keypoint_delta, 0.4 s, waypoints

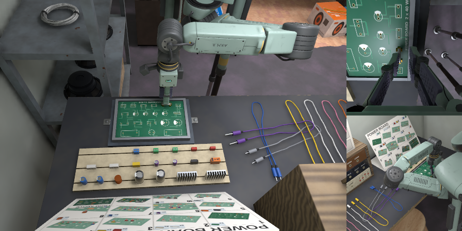R 16 640 547, 0 100 0, -7 0 100, 19. Base. Camera 694, 5 81 59, 100 -6 0

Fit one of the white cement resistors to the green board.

R422491371500500504501500495 B500500500
